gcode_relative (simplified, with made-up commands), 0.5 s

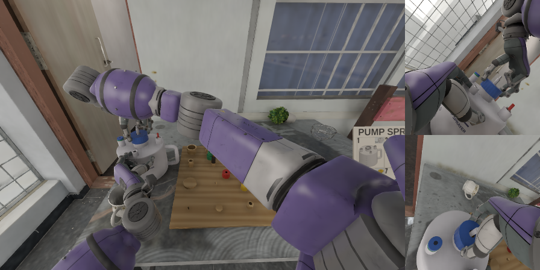R 665 -243 180, 0 0 -100, 16 -99 0, 55, tips 14 9 124, 24 79 125, 6 80 125, -10 43 56. L 593 -201 133, 61 -78 -13, -79 -58 -19, 41, tips 15 -8 125, 15 -86 125, 6 -44 75, -10 -40 66. Base. Head -48 31. Camera 181 -67 443, 58 -64 -51, -74 -67 0

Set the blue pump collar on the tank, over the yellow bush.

T1 G91 G1 X-0.9 Y0.2 Z0.6 A-0.2 B0.1 C-16.1 S40.4
T1 M100 (thumb) -0.3 -7.9 1.7
T1 M100 (index) 0.0 3.6 0.5
T1 M100 (middle) 0.0 2.8 0.1
T2 G91 G1 X0.0 Y0.0 Z0.0 A0.0 B0.0 C0.0 S40.4
